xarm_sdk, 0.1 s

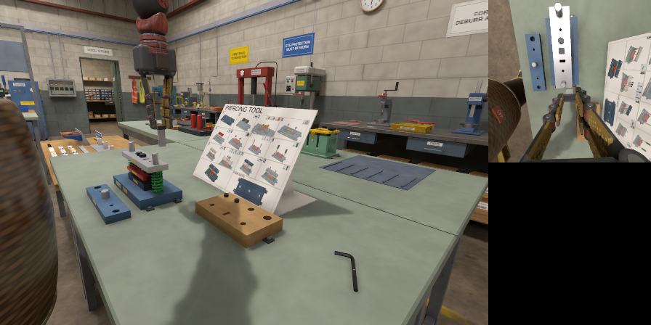R 483 27 1108, 1 -1 -100, 96 -27 1, 23. Base. Camera 58 -518 1178, 81 53 -26, 55 -83 2
arm.set_servo_cartesian([483.3, 26.9, 1107.8, 179.4, 0.6, 74.2])
arm.set_gripper_position(150)
base.move(0.0, 0.0, 0.0)

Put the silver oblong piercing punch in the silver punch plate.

arm.set_servo_cartesian([485.8, 81.7, 1097.0, 179.7, -0.1, 74.2])
arm.set_gripper_position(80)
